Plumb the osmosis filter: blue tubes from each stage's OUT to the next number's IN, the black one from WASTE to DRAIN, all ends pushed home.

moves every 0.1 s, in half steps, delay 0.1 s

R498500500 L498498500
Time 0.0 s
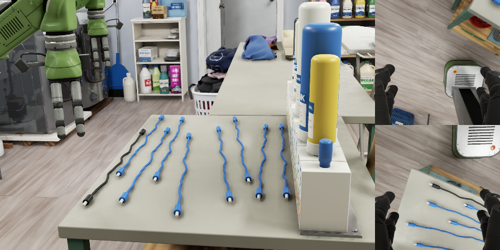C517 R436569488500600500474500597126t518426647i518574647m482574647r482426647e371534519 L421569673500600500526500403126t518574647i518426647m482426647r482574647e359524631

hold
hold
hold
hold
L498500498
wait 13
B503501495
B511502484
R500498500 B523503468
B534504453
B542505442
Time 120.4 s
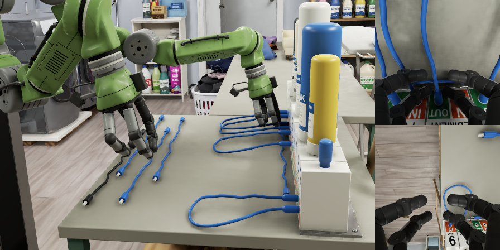C517 R476573452529595495517500599026t518479630i518521630m482516647r482484647e409553501 L559607591528596492527500596026t518521631i518479630m482484646r482517646e464548609

R520506520 L483468508500498500500
R542514536500500502500 L468448519
R561520548 L451436535500498500500
R577524561500500502500 L438444563500496500500
R584528570500500502500 L431462588
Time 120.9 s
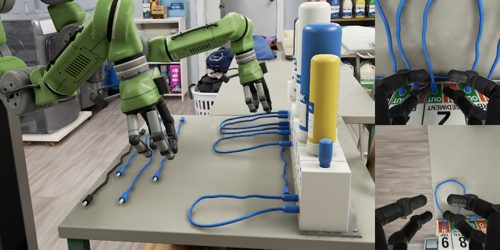C517 R487577461528596495517500599026t518479630i518521630m482516647r482484647e413554502 L551595596529595492525500597026t518521631i518479630m482484646r482516646e458549611

R588530571500500502500 L428474600500496502500
R590530571500500502500 L428476602500496502500
R589530569500500502500e533500509 L428478602500496502500e449516535
R589532569 L428478602500496502500
R590532571500498502500 L426476602500496502500
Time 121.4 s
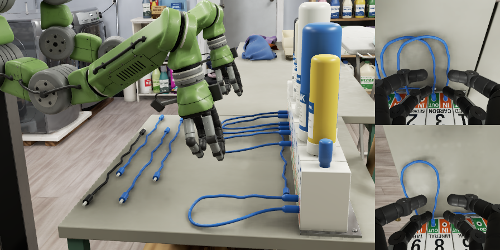C517 R511586480524597495517500598026t518479630i518521630m482516647r482484647e427555506 L531588623530595493522500598026t518521631i518479630m482484646r482516646e442554620

R589530569500498502500 L428478600500496502500
R588530569502500502500 L431480595500496502500
R588528569 L438482585500496502500
R581526564500500500500 L456486561
R570524555 L472490537502498502500
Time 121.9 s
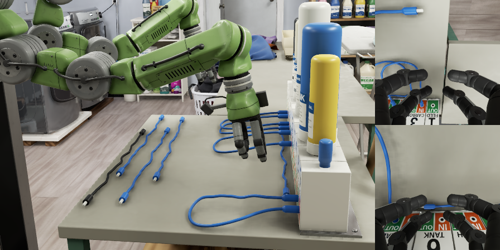C517 R535595499521598496517500599026t518479630i518521630m482516647r482484647e445550511 L514583647530595494518501598026t518521631i518479630m482484646r482516646e429554627

R550516537502500498500 L486496518
R530508521502500498500
R511502509 L496498498500500500500
hold
hold
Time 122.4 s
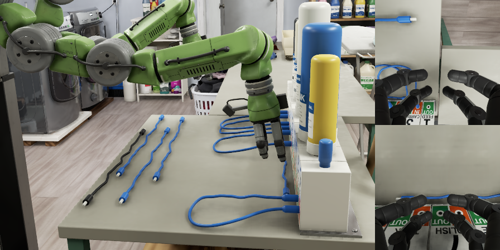C517 R545598506520598496517500599026t518479630i518521630m482516647r482484647e455543515 L512582650529596495517500598026t518521631i518479630m482484646r482516646e428554628

hold
hold
hold
R500500498 L500498498
R500500496 L500498498
R498498496
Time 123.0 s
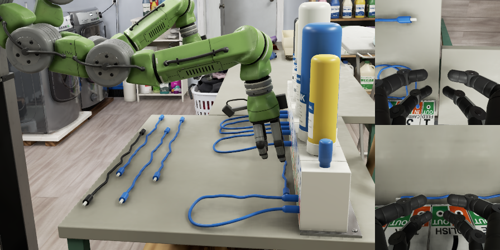C517 R545599506521598496517500599026t518479630i518521630m482516647r482484647e455543515 L512582650529596495517500598026t518521631i518479630m482484646r482516646e428554628

hold
hold
hold
R502506502
R509518505
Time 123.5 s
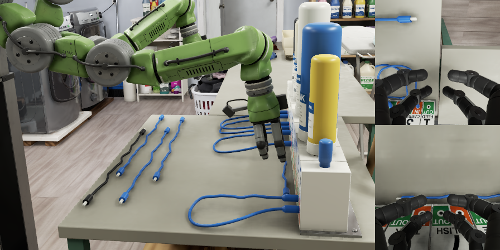C517 R546599506521598496517500599026t518479630i518521630m482516647r482484647e455543515 L512582650529596495517500598026t518521631i518479630m482484646r482516646e428554628

R515532511
R521540512
R515540509
R506534503
R500526500
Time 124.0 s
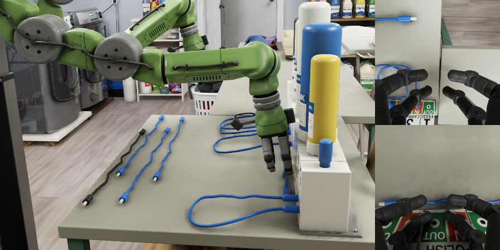C517 R550608508520598496517500599026t518479630i518521630m482516647r482484647e460540516 L512582650529596495517500598026t518521631i518479630m482484646r482516646e428554628

R496516500
R486510501
R476504502
R456500504
R439498508
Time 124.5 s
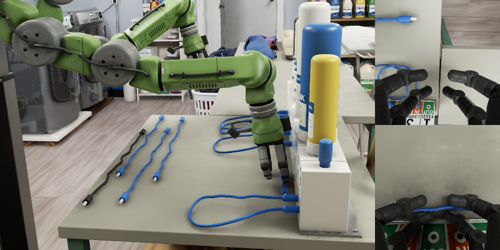C517 R547612509521598496517500599026t518479630i518521630m482516647r482484647e458544516 L512582650529596495517500598026t518521631i518479630m482484646r482516646e428554628

R429498511
R431498511
R448500507
R468500505
hold
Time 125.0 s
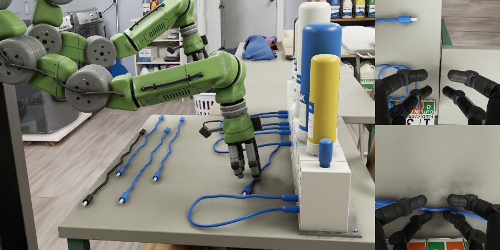C517 R532612511521598496517500599026t518479630i518521630m482516647r482484647e442558518 L512582650529596495517500598026t518521631i518479630m482484646r482516646e428554628

R494500501
hold
hold
R498486500500504500500
R498468500500508500500
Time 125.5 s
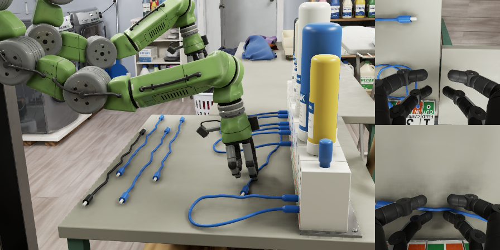C517 R531612512521598496517500599026t518479630i518521630m482516647r482484647e441559518 L512582650529596495517500598026t518521631i518479630m482484646r482516646e428554628

R500438502500516500500
R498418502500526500500
R496428498500540500500
R493456493500552500500
R495482488498556498500
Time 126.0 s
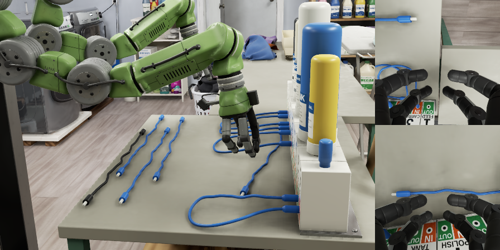C517 R530596512520598491541500591026t518479630i518521630m482516647r482484647e443554519 L512582650529596495517500598026t518521631i518479630m482484646r482516646e428554628

R495498486498558498500
R493504487498558498500
R494502484498556498500
R494504484498556498500
R496502484498558498500
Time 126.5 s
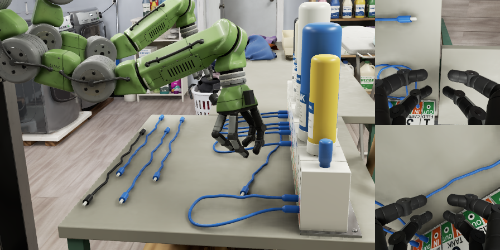C517 R529596508513597480582500557026t518479630i518521630m482516647r482484647e445553521 L512582650529596495517500598026t518521631i518479630m482484646r482516646e428554628

R496502482498558498500
R496502482498558500500
R496504480498558500500
R498504478496556498500
R498502480496552500500
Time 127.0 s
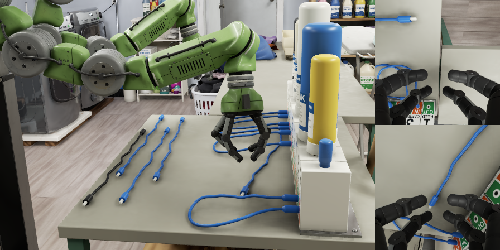C517 R528597503501597474600500505026t518479630i518521630m482516647r482484647e451550520 L512582650529596495517500598026t518521631i518479630m482484646r482516646e428554628

R496500482498546500500
R497500486500532498500
R497500492500520500500
R498500496500510500500
R498498498
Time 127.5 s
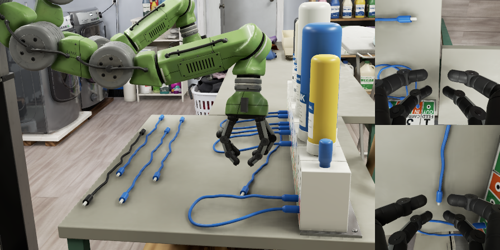C517 R528597499492596473596501473026t518479630i518521630m482516647r482484647e456545519 L512582650529596495517500598026t518521631i518479630m482484646r482516646e428554628

hold
hold
R500508502500502500500
R503520506500504500500
R507540509500508500500
R509554511500510500500
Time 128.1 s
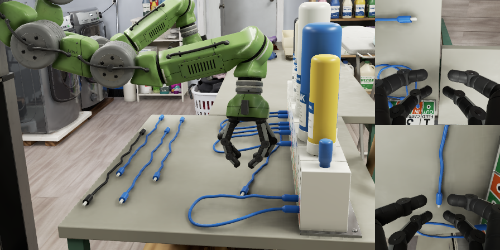C517 R529600500492596473596500471026t518479630i518521630m482516647r482484647e457545519 L512582650529596495517500598026t518521631i518479630m482484646r482516646e428554628

R507550507500508498500
R502540502
R498528500
R496518500
R496508500
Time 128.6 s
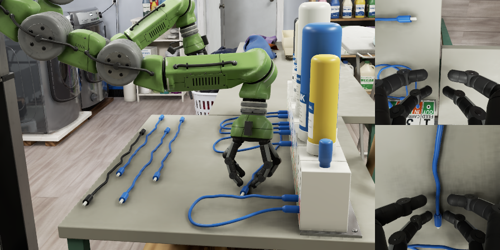C517 R531612502490596474594500466026t518479630i518521630m482516647r482484647e460544520 L512582650529596495517500598026t518521631i518479630m482484646r482516646e428554628

hold
hold
Rm500490499r500508500
R496502498m500478489r500522489
Rm500481490r500521490
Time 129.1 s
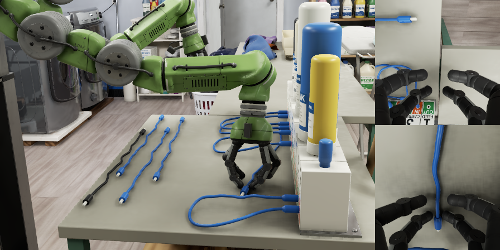C517 R531613502491596474594500466026t518479630i518521630m482512646r482487646e459544520 L512582650529596495517500598026t518521631i518479630m482484646r482516646e428554628

Rm500486491
Rm500485492r500515492
Rm500483491r500515492
hold
Rm500482490
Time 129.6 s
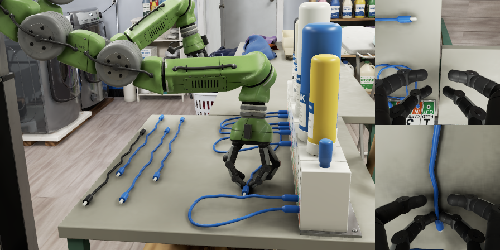C517 R531613502491596474594500466027t518478630i518521630m482509644r482491644e459545519 L512582650529596495517500598026t518521631i518479630m482484646r482516646e428554628

hold
hold
Rm500482490
hold
Rm500481490
hold
Rm500481489
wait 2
R496482500500498500500
R494464499500494500500
R491436487500484500500
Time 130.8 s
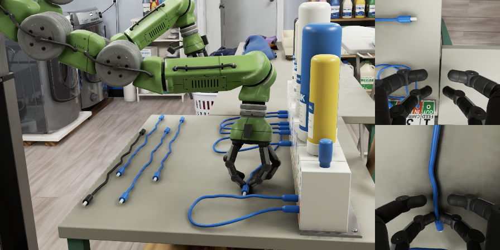C517 R531612502491596474594500467027t518479630i518521630m482509643r482491644e459545520 L512582650529596495517500598026t518521631i518479630m482484646r482516646e428554628

R483420470500474500500
R470436439500458500500
R459466410500446502500
R453488392500442502500
R454496384500440502500e447526451 Le502502500
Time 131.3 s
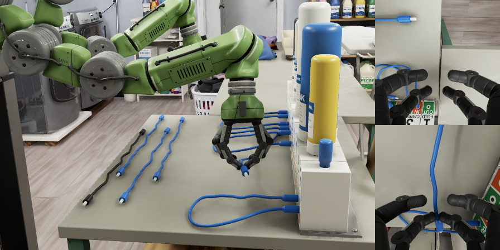C517 R525597490500596472600500497027t518479630i518521630m482509643r482491644e450552514 L512582650529596495517500598026t518521631i518479630m482484646r482516646e428554628

R454500384498440502500
R454498386498440500500
R454500386500440500500 L498500500
R456498384500440500500
R458500384498442500500
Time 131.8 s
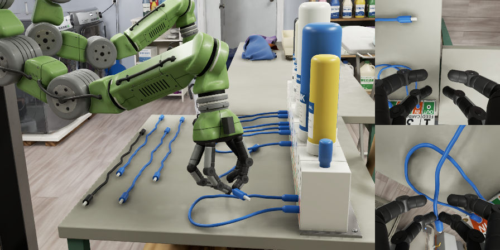C517 R514597459514596477586500551027t518479630i518521630m482509643r482491644e436558501 L512582650529596495517500598026t518521631i518479630m482484646r482516646e428554628

R458498382498442500500
R458498382500440500500
R463498391500440500500
R480500438498446498500
R497502494498456498500
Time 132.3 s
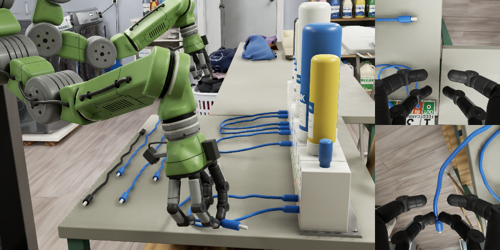C517 R504597427524596488546499589027t518479630i518521630m482509643r482491644e431554483 L512582650529596495517500598026t518521631i518479630m482484646r482516646e428554628

R516504559498474500500
R533502603498490500500
R537502623
R537502623500498500500
R536504621
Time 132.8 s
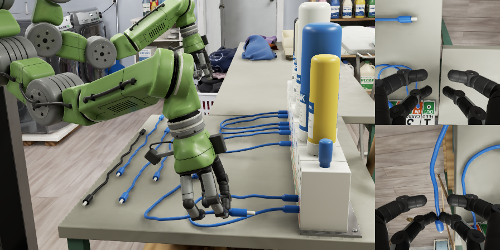C517 R509598443527596492525501597027t518479630i518521630m482509643r482491644e431557490 L512582650529596495517500598026t518521631i518479630m482484646r482516646e428554628

R538506619
R538508615
R539512607502498500500
R544524576
R547532543
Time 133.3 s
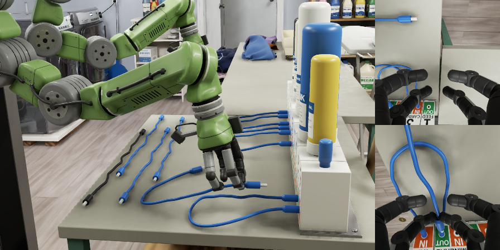C517 R520601474527596493524501597027t518479630i518521630m482509643r482491644e433561504 L512582650529596495517500598026t518521631i518479630m482484646r482516646e428554628

R542528516
R532516499
R515506492
hold
hold
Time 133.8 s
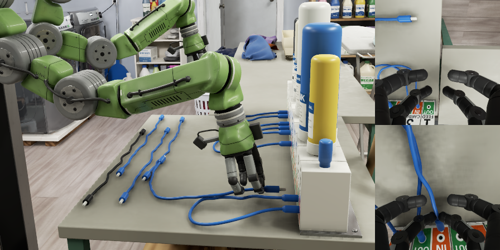C517 R530607480527596493524500597027t518479630i518521630m482509643r482491644e440559505 L512582650529596495517500598026t518521631i518479630m482484646r482516646e428554628

hold
hold
hold
R506496499500502500500
R512494501500506500500
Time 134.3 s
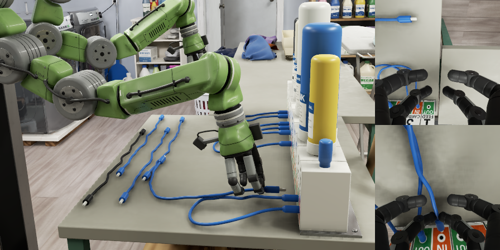C517 R530607479527596493524500597027t518479630i518521630m482509643r482491644e439559505 L512582650529596495517500598026t518521631i518479630m482484646r482516646e428554628

R516492502500510500500
R516492500500512500500
R514496499500508500500
R510498499
R508502499
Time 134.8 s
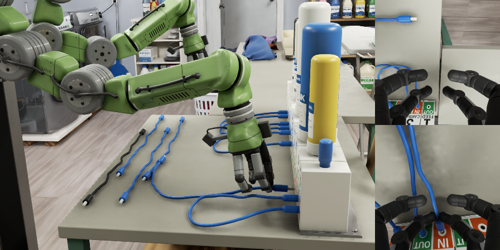C517 R534606479526596492531500595027t518479630i518521630m482509643r482491644e444556505 L512582650529596495517500598026t518521631i518479630m482484646r482516646e428554628

R506504499
R508500497
R510496497
hold
hold
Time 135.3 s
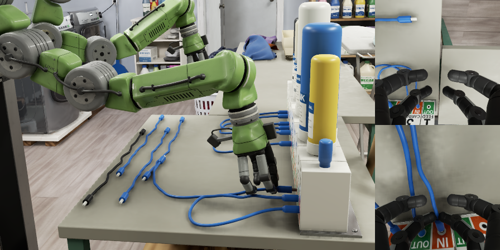C517 R536606479526596492531500595027t518479630i518521630m482508643r482490644e446554505 L512582650529596495517500598026t518521631i518479630m482484646r482516646e428554628

hold
R510496499
R518496496
R524496496
R527494493r500516492
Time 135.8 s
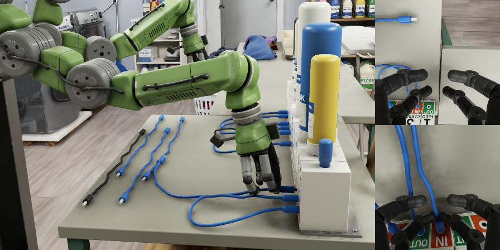C517 R538607479525596492532500595027t518479630i518521630m482508643r482490643e447552504 L512582650529596495517500598026t518521631i518479630m482484646r482516646e428554628

R531492493r500517492
R529492493
hold
R525492491
R519492492
